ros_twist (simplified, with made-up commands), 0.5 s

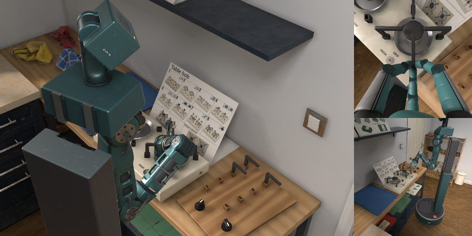R 388 14 166, 42 19 -89, -3 -97 -23, 3, tips 0 -9 153, 10 6 153, -8 4 151. Base. Camera -655 -604 1343, 68 38 -63, 49 -87 0

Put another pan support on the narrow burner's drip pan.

twist: {linear: {x: -0.004, y: -0.001, z: -0.027}, angular: {x: 0.01, y: -0.01, z: -0.02}}
gripper: {position: 0.004}
thumb: {thumb_x: 0.000, thumb_y: 0.000, thumb_z: 0.000}
index: {index_x: 0.000, index_y: 0.000, index_z: 0.000}
middle: {middle_x: -0.002, middle_y: 0.000, middle_z: 0.000}
cmd_vel: {linear: {x: 0.000, y: 0.000}, angular: {z: 0.000}}
